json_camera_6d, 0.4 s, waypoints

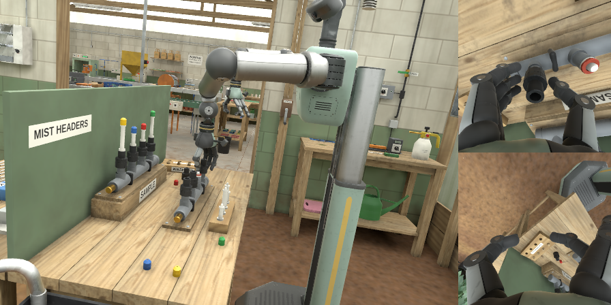R 14 -205 1799, -12 97 22, 69 24 -68, 47, tips 0 -33 129, 23 103 129, 0 31 130, -23 103 129. L -106 58 1352, -11 97 23, -49 15 -86, 46, tips 0 33 145, 23 -30 146, 0 -31 146, -23 -31 146. Base. Camera 483, 12 -97 -22
{"right": {"position": [0.014, -0.205, 1.799], "rotation": [0.714, -0.068, 0.697, 0.689, 0.244, -0.683], "gripper": 0.047, "thumb": [0.000, -0.033, 0.129], "index": [0.023, 0.103, 0.129], "middle": [0.000, 0.031, 0.130], "ring": [-0.023, 0.103, 0.129]}, "left": {"position": [-0.106, 0.058, 1.352], "rotation": [0.867, 0.207, -0.454, -0.487, 0.147, -0.861], "gripper": 0.046, "thumb": [0.000, 0.033, 0.145], "index": [0.023, -0.030, 0.146], "middle": [0.000, -0.031, 0.146], "ring": [-0.023, -0.031, 0.146]}, "base": [0.000, 0.000, 0.000]}

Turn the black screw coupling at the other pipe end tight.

{"right": {"position": [0.014, -0.206, 1.798], "rotation": [0.715, -0.065, 0.696, 0.687, 0.252, -0.682], "gripper": 0.047, "thumb": [0.000, -0.033, 0.129], "index": [0.023, 0.103, 0.129], "middle": [0.000, 0.031, 0.130], "ring": [-0.023, 0.104, 0.128]}, "left": {"position": [-0.107, 0.057, 1.352], "rotation": [0.938, 0.031, 0.345, 0.327, 0.255, -0.910], "gripper": 0.046, "thumb": [0.000, 0.033, 0.145], "index": [0.023, -0.031, 0.146], "middle": [0.000, -0.031, 0.146], "ring": [-0.023, -0.031, 0.146]}, "base": [0.000, 0.000, 0.000]}
